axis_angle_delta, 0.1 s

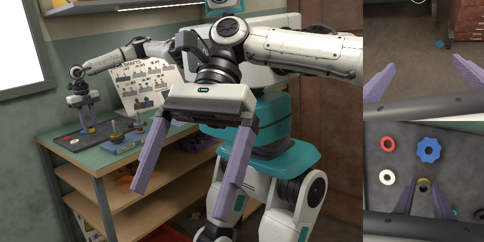R 317 -647 35, 0 0 -100, -99 -11 0, 33. L 511 319 210, 69 20 -69, 29 -96 0, 128. Base. Camera 687 615 429, -53 -78 -31, -79 59 -14

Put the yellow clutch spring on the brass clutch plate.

right position: 0.0 0.3 3.7; rotation: 0.60 0.80 0.08 0.1; gripper: 2.8
left position: 0.0 0.0 0.0
